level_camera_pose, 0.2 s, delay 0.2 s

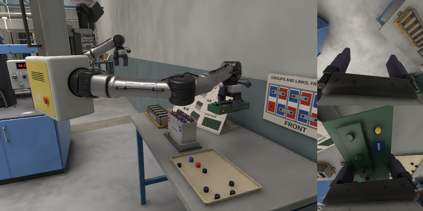R 332 277 954, 1 100 0, 43 -1 -90, 84. L -281 110 1538, 0 100 0, 74 0 -68, 94. Base. Camera 477, -1 27 96, 100 3 0
R583569488501600500543499410084 L430527634500600500574500432094 B500500500

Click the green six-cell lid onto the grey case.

R567569496500600500470500405076 L430527635
